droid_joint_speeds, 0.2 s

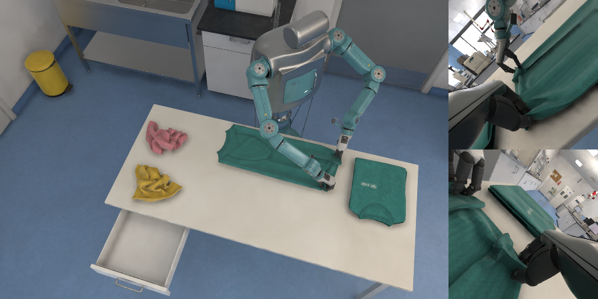R joints 67 20 -75 48 83 -41 -27, 627 -132 840, 1 0 -100, 71 71 1, 10, tips 15 29 125, 21 55 127, 4 53 126. L joints 65 31 -91 93 41 -38 33, 496 48 839, 5 -5 -100, -71 70 -7, 1, tips 16 -37 126, 21 -52 126, 4 -53 126. Torso joints 348. Base. Camera 1176 -974 2678, -47 22 -85, 47 88 -3

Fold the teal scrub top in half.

[0.05, 0.05, -0.17, 0.05, 0.12, 0.07, 0.04, 1.00, 0.000, 0.001, -0.004, 0.001, -0.016, -0.004, 0.000, -0.010, -0.001, 0.08, 0.00, -0.12, -0.01, -0.01, 0.06, 0.09, 1.00, 0.008, -0.049, -0.036, -0.004, 0.034, -0.024, 0.002, 0.014, -0.009, 0.003, 0.000, 0.000, 0.00]
